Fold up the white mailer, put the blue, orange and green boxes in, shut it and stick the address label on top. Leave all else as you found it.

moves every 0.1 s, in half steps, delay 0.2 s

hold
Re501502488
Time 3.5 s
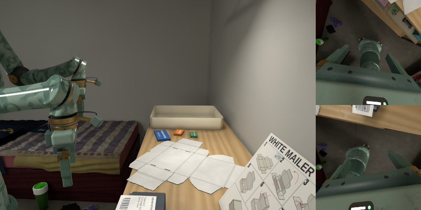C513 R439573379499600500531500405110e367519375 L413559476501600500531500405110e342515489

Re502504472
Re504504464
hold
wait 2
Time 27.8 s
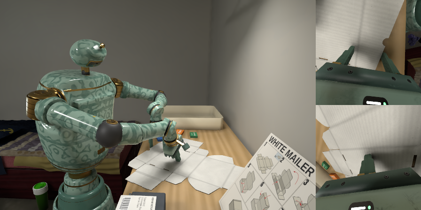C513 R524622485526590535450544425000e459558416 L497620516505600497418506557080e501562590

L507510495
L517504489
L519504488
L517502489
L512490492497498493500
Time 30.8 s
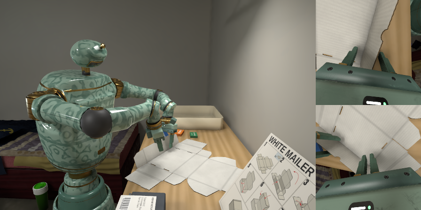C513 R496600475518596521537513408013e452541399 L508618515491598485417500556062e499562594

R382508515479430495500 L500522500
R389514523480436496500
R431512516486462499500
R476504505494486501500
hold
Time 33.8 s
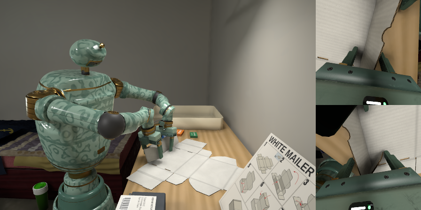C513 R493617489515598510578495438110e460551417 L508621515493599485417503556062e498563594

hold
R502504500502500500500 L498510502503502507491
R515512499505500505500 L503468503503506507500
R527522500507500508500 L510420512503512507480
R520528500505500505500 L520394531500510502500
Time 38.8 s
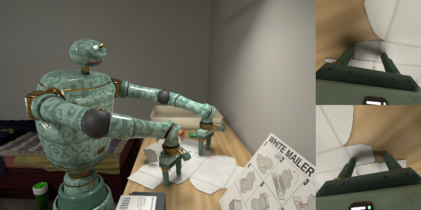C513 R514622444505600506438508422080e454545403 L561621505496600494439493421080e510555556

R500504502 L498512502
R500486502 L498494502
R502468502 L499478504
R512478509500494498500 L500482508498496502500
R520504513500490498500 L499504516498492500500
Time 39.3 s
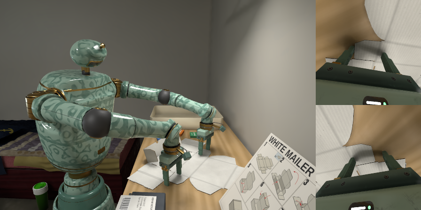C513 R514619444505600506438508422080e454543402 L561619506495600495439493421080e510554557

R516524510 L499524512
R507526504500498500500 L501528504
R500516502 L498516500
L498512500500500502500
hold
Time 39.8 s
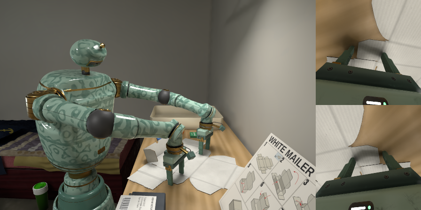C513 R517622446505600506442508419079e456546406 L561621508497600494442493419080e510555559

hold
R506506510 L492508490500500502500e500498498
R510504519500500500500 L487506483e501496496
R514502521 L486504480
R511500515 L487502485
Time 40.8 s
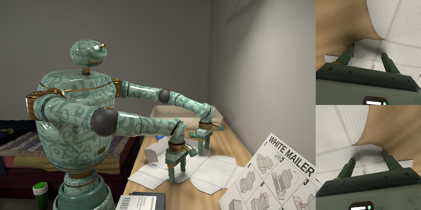C513 R518620448504600505442507419080e457545408 L560620506496600495442493419080e510553558

R495516495 L501516504
R503510507 L493510494
R509504514 L488506487
R513502517 L487506483
R510500512 L489502485
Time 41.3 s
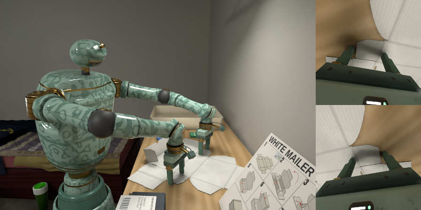C513 R518622447504600505442506419080e457546408 L560621507496600495442494419081e510554558

R506490510 L490492488
R506474510507500495500 L488478487493502505500
R505460513514500491500 L489462485486502509500
R506456518520500486489 L486456480479500514488
R508458518525500481500 L486458480473500519500
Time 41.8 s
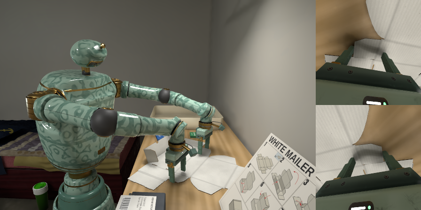C513 R519618448506600508442510419081e457545407 L559617506494600493442491419082e511553559

R511460525529500480482 L483464474471502520485
R514474520 L487474483
R517478526505500497488 L481480475497500503488
R523484536 L475486466500500500500
R528492541502500498500 L470492459498500502500
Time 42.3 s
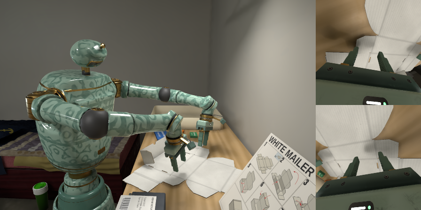C513 R523609454517596522444528422045e454544402 L555609500484596478444472422045e511551561

R529500543512500492500 L468500458488500508500
R529508543520500486500 L468508458480500514500
R528518539522500482500 L470518461476500517500
R525528536524500483500 L471528463476500517500
R517536526520500486500 L481536473481500512500
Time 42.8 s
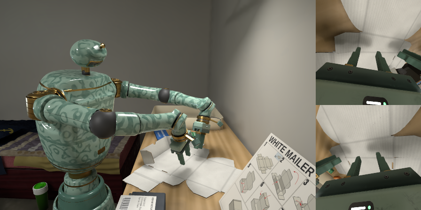C513 R531610465524591534447542426045e457549408 L547610489476591466447458426045e510555559

R509536514513500488500 L489536485488500508500
R503526505e494518499 L495526495493500505500e497512493
R498512498 L500512502500500500500
R493484492490500506500 L504486509510500492500
R490464488480500514500 L509466514520500486500
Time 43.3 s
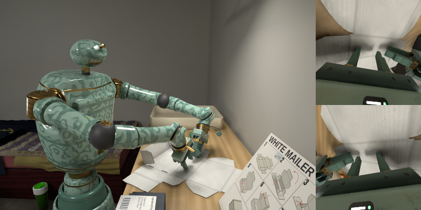C513 R534618469531585543451553431045e455557408 L545617485469585457450447431045e509560557

R481458475469500522500 L518456529531500478500
R468466458459500530500 L529464543543500473500
R459496434456500542500 L547494557553502473500
R458522423459498546500 L556520563554502477500
R470520448475498531500 L540520544536502485500
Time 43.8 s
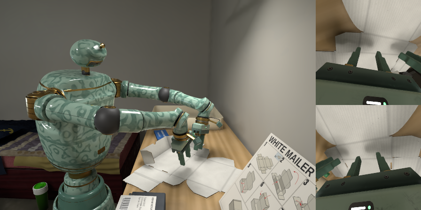C513 R527611459509598515442518420045e461544415 L552610494488599488443483420045e511549555

R487506483 L513506517
L499498504502500498500
hold
hold
hold
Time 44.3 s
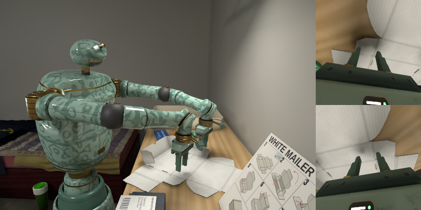C513 R523613452495600505442501419045e462544419 L557613500494600504442500419045e511549550

hold
R496498499 L498498500
R496498499 L498498498
hold
R498498502
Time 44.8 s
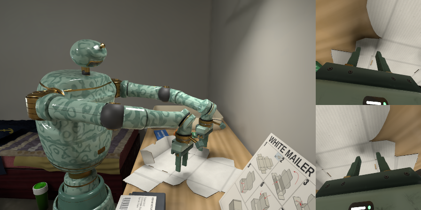C513 R523613452495600505442501419045e462544419 L557613500494600504442500419045e511549550

hold
hold
R465502466502502492527 L503510515490502500535
R433506434503502484535 L506522528480502498500
R443518444503502486500 L502528521484502499500
R474536478504500493500 L498532508494500499500
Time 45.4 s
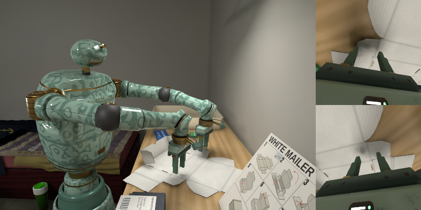C513 R514614444502600506441506419080e456542405 L558616503495600495441493420080e511551556

R493542496503500497500e494518490 L500534502
R498532500e502512502 L500524500
R498516500 L498510500
R500506500
hold
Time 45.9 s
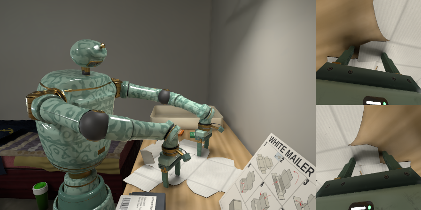C513 R513622442505600507441508420080e452546400 L558621504496600494441493420080e510554557

hold
R507504508500500500500 L493506492
R511502515 L487504483500500502500
R513502515500500498500 L486504480
R510500510 L489502485
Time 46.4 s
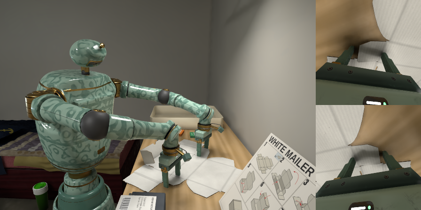C513 R514622444504600506441507420080e454546403 L557621502497600496441495419081e510554557

R507490508 L492492490
R502482502 L495484495
R493484492 L503486507
R486498480 L510500519
R489512485 L511512517
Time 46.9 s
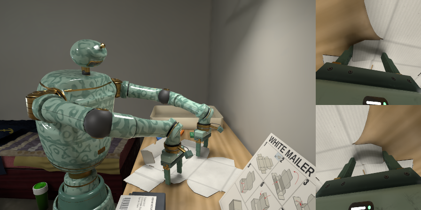C513 R514620444504600506441507420080e454545403 L556620501496600495441493420080e510553557

R497516495 L503516505
R505510507 L493508492
R509502514 L488504487
R511502517 L489504485
R510498512 L491502486
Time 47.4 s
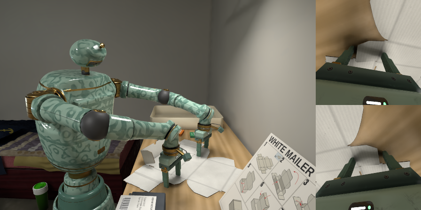C513 R514622443504600505441507419080e454546402 L557621502496600495441494420081e510554557

R506488510 L490490488495500503500
R503474505505500497500 L492476490493502505500
R503462507512500490500 L492462492488502508500
R505458507517500487490 L492458492483500513490
R505458507522500484500 L493458492478500516500
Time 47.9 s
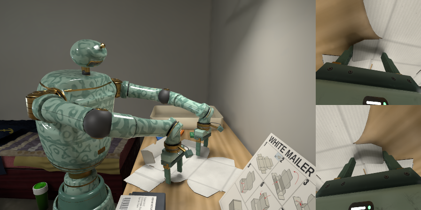C513 R515618446507599509441512420080e453544401 L555617500493599491441489420080e510553558

R506462511524500483484 L492462490476500517486e502490511
R511472517 L489472485e503488505
R517480524502500498488 L481480475498500502488
R523486536 L473488465
R530490541502500498500 L470490459498500502500
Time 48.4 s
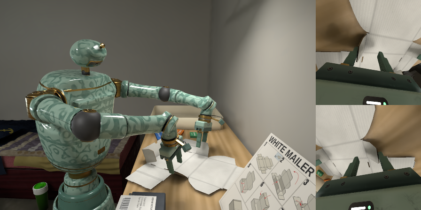C513 R519609450517596522443528422045e450543397 L552608495484596478443472423045e511550560

R531500544512502492500 L469498456490500508500
R529508543520502484500 L468508458480500514500
R528520539522500482500 L468520458476500517500
R525528536522500482500 L471530463476500517500
R519536527520500486500 L479536475480500514500
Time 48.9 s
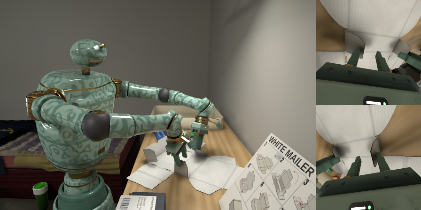C513 R527610460525591534446542427045e453549402 L544610485475591467446459427045e510554557

R509538514514500491500 L488538487488500510500
R503528505508500493500 L495528495493500505500
R498512500500500498500 L498516502500500500500
R495488493490500506500 L501500504510500494500
R491468486480500516500 L508478512521500486500
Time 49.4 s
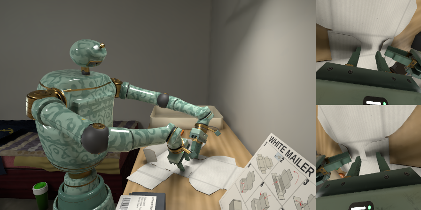C513 R529617464532585543450553432044e452558403 L542615481469585457449448432044e509560556

R481456475468500524500 L520462529531500478500
R468464460459500530500e526424530 L529462543541500472500
R457494435456498540500 L546494559551502472500
R456520421459498546500 L557522566555502475500
R471520446474500533500 L540520544538502486500
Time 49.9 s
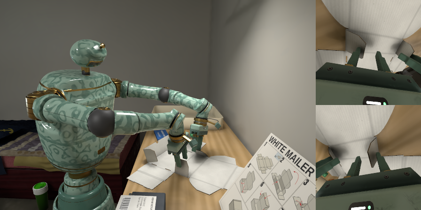C513 R521612453504599512441512420045e457543408 L550611492490599493441489420045e511549553

L515504516
L501498504
R498498500
hold
hold
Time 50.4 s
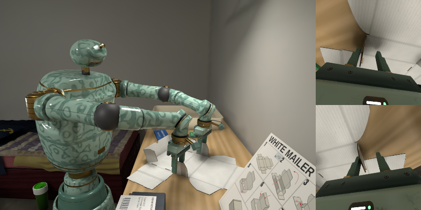C513 R519613448495600505441501420045e460542412 L554613496494600504441500420045e510549548

hold
R498500498
hold
hold
hold
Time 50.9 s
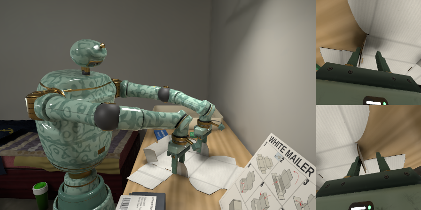C513 R519614448495600505441500420045e459542412 L554613496494600504441500420045e510549548

hold
R513498515510500492500 L509498514
R523498528520498486467 L517498524
R516500522515498489500 L512498519
R504500509505500495500
R500498502
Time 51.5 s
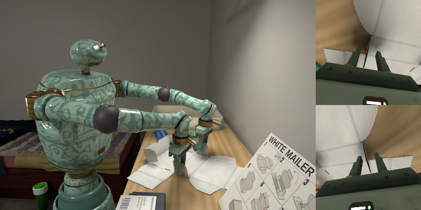C513 R522614452501599513442512420011e459545411 L557613499494600504441500420045e511549549

R498498500500500500488
hold
R498500500498500498500
R495496503492500488500 L495496503
R493492505484500478500 L492492507502500500500
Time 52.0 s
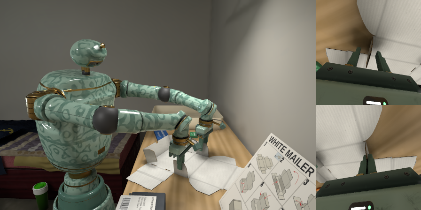C513 R522613452504599513442512420002e458544411 L556613499494600504440500420045e511549549

R488490508479500473500 L490488508502500502500
R486490509478500469500 L488488508502500502500
R485492511477498466500 L486490509502500502500
R485492511477498466500 L485492511503498503500
R485494511475500466500 L485494511503500505500
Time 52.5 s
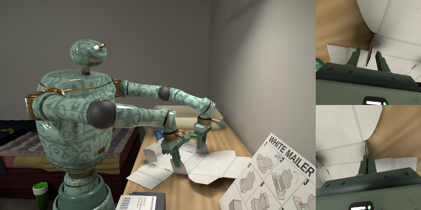C513 R520611454528596495444512418002e456537406 L554610501493600506441500420045e511547553

R486496509474500468500 L486494509501500504485e501488513
R486498509476498470500 L486494509502500502500
R488500510475498472500 L486496509502500502481
R488502510479500475500e517496536 L486498507499502504500
R490502508482500478500e513498532 L487498503497504505486
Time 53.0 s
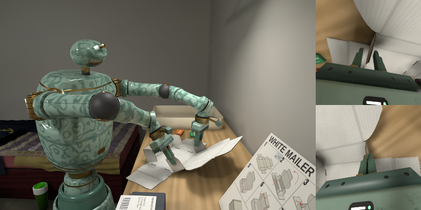C513 R516609457557578474448510415002e458533411 L550609504490599508441500420015e511545556

L491500502499504504500
R496504499495500497520
R498504498
hold
hold
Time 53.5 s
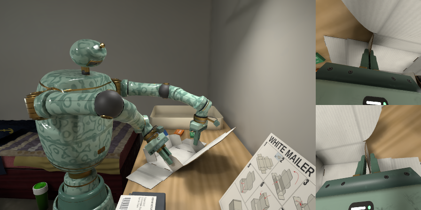C513 R514610457563572470449509415022e460533415 L549609504488599507439498421002e511545558

R498494502498500500503 L498500500498500498500
R487478505 L498502502495500493500
R476462509500500500504 L495502505491500486500
R468462513 L490502508484500478500
R467468517500500502506 L488504508481500475500
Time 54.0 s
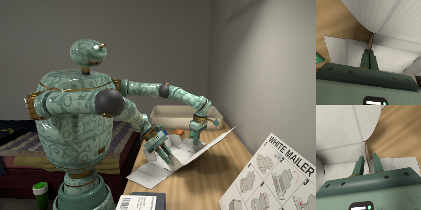C513 R512606458563572470449509414029e460530415 L548609505492600504439498421002e511545561

R464482525500504508500 L488506510478500471500
R459492530503506515506 L485508511476502468500
R455498537504508519500 L485510511475502466500
R456500540505508522504 L485512511475500464500
R467502530505508522500 L485514511475500464500
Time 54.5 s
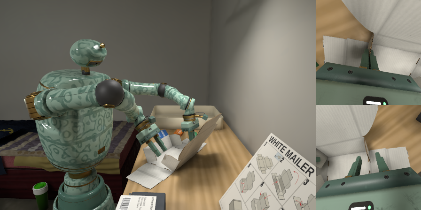C513 R501601466555578469445505416041e461524420 L545610507520597483438499421002e507548583

R482508517504506517500 L486514509476502468500
R500526500502504511500 L489518506481502473500
R512542490 L491520504486500480500
R510530490 L495522503492500488500
R505510497 L495522503
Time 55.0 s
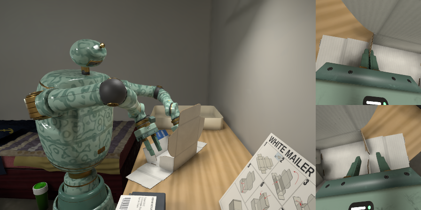C513 R498606469543585469441500419045e462527423 L542613509546581463438500421002e498555598

L498522502503500503500
hold
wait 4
R504498499
hold
R502500500
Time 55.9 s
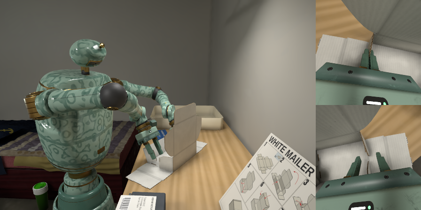C513 R499608469543585469441500419045e462528422 L541614510549578462438500421002e497557599

hold
hold
R500524500500502500500
R498548502500504500500
R500550500
R507538495500500500495
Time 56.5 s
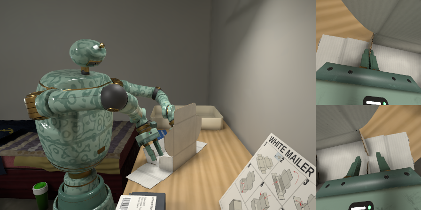C513 R498614469542585468440500420045e463531424 L541614510549578462438500421002e497557599

R517526487
R527516481500500500490 L498520502
R529516480 L498516502
R526516483500500500486 L498510502
R516510493
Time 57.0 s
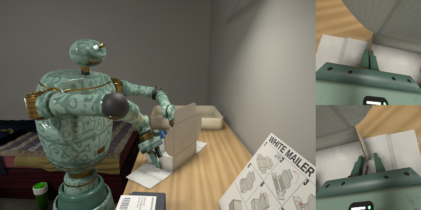C513 R504620465542585469440500420017e463537422 L541614510549578462438500421002e497556599

R506504499498500498484
R503500505
R502500500
R500498500
L501510504503500503520
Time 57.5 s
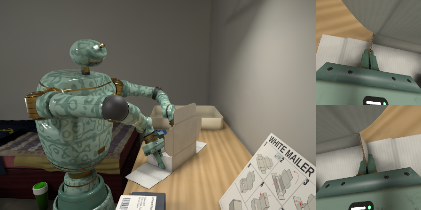C513 R506620465542585469440500420002e463538422 L541614509548579462438500422002e497556599

hold
hold
R500498500
L496492501500498500508
L476458517
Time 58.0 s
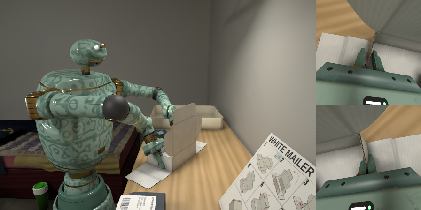C513 R506620465542585468439500420002e463538422 L541615510547580463438500422030e497556599

L461422538499502504489
L486414552489508522500
L526422559479512540485
R500500500 L558446564471514547500
L573468567470514545490
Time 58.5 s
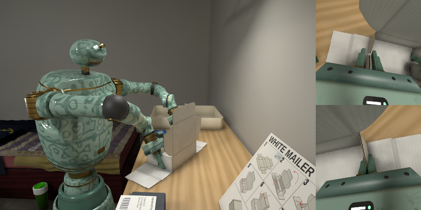C513 R506620465542585468440500420002e463538422 L541596522528583452436480426010e491547610

L578488566471514541500
L574498563473514537500
L563508557477510530500
L552516550481508520500
L547522547486506515500
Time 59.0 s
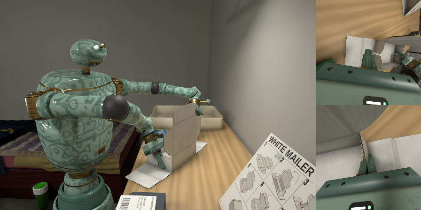C513 R506620465542585468440500420002e463538422 L560595539494573432441442444000e495549604

L537520539492504510500e537528434
L516514520497502505500
hold
hold
hold
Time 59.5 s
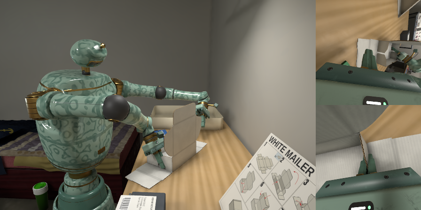C513 R506620465542585468440500420002e463538422 L567599545487567427443435450000e502554592

hold
L500500500500500500500
L500500500
R498500502
L500500500
hold
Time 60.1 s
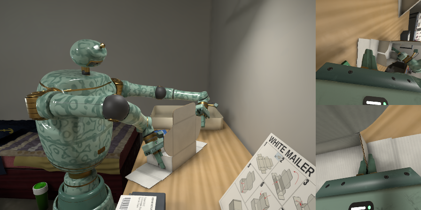C513 R506620465542585468440500420002e463538422 L567599545487568428443435449000e502554592

R498498500
hold
R498498498508500493500 L503500497500502500500
R498498498518500485500 L508502493502504498500
R498498498522500482500 L505504489505504497500
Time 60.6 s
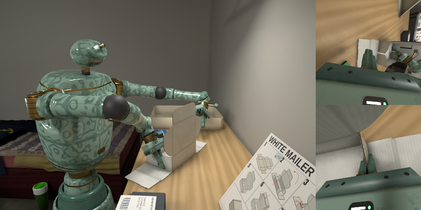C513 R505620465543585469440501420002e463538421 L567599545487568428443435449000e503554591

R496498499522500482500 L494504489507502495500
R496500499518500485500 L488506489508500493500e486514526
R498500500513500488500e486522470 L485508484505500495500
R500500500508500493500e489526477 L482514478
L476518470500500498500
